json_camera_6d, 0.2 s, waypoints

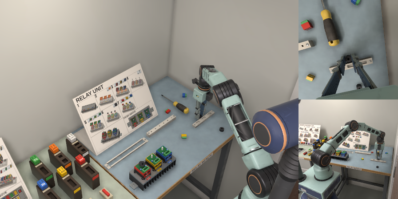R 269 77 2003, -4 76 65, 71 -44 55, 23. Base. Camera 1382, 4 -76 -65
{"arm": {"position": [0.269, 0.077, 2.003], "rotation": [-0.699, -0.488, 0.522, 0.714, -0.437, 0.547], "gripper": 0.023}, "base": [0.000, 0.000, 0.000]}

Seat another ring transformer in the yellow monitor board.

{"arm": {"position": [0.268, 0.064, 1.988], "rotation": [-0.699, -0.488, 0.522, 0.714, -0.437, 0.547], "gripper": 0.019}, "base": [0.000, 0.000, 0.000]}
